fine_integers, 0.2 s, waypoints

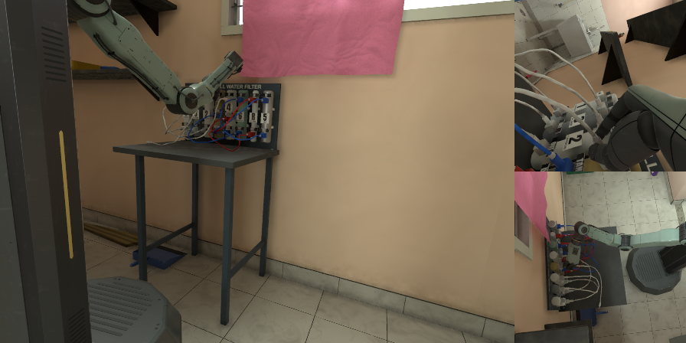R 796 -62 969, 59 17 -79, 19 92 34, 0, tips 20 44 148, 21 70 150, 8 54 76, -13 51 67. Base. Camera -565 -647 887, 95 23 -20, 24 -97 5
79567,-6165,96940,3848,24866,3627,0,2011,4372,14833,2143,6985,15003,847,5431,7595,-1346,5147,6725,0,0,0

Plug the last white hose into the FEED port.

80231,-6460,96835,3890,24839,3598,7,2137,6194,14182,2426,5172,14347,842,5342,7645,-1342,5107,6747,-4,0,-1
